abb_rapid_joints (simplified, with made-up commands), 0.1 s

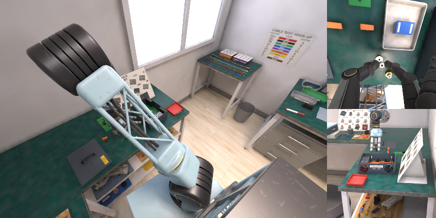R joints -35 37 -25 121 21 28 73, 601 108 68, 2 -9 -100, 22 -97 9, 11, tips 0 -17 175, 30 125 157, 0 17 179, -30 122 159. Torso joints 479. Camera 7 160 861, 57 -38 -73, -55 -84 0
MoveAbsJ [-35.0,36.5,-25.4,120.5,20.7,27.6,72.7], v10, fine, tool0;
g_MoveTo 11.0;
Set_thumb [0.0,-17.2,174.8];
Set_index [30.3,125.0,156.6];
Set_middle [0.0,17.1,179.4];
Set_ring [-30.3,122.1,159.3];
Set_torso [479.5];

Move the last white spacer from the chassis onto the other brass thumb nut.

MoveAbsJ [-35.3,37.0,-24.9,120.8,21.2,26.9,73.0], v100, fine, tool0;
g_MoveTo 0.0;
Set_thumb [0.0,-12.9,173.2];
Set_index [30.3,125.0,156.7];
Set_middle [0.0,12.0,177.7];
Set_ring [-30.3,125.4,156.1];
